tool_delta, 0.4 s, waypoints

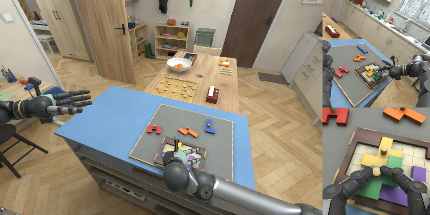R 60 563 341, 7 68 73, 100 -5 -6, 7, tips 0 -13 144, 23 104 128, 0 12 145, -23 104 128. L -270 298 371, 96 7 28, 29 -35 -89, 126, tips 0 76 145, 23 -74 147, 0 -74 147, -23 -74 147. Camera 1492, 0 65 76, 100 0 0

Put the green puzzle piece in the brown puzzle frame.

R498500501500500500493t500518491i500500500m500472485r500500500 L500500500500500500500
